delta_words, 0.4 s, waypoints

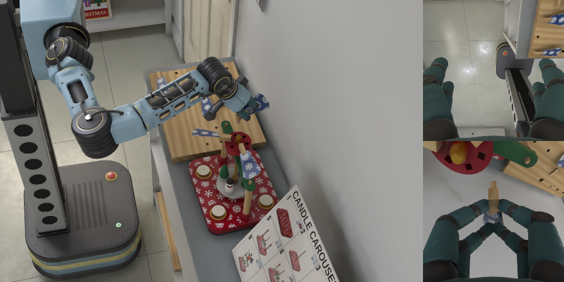R 135 1177 1126, 42 84 34, -65 2 76, 7, tips 19 -11 130, 19 12 130, -19 5 131, -19 -6 131. L -112 1155 1722, 0 100 0, 23 0 -97, 112, tips 19 66 131, 19 -66 131, -19 -66 131, -19 66 131. Base. Camera 1475, 3 76 65, 100 -4 0

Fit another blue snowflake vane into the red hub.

R right 15 down 14 near 29 ccw 7 close 7t500509496i500486494m500484492r500516492 L right 0 B500500500
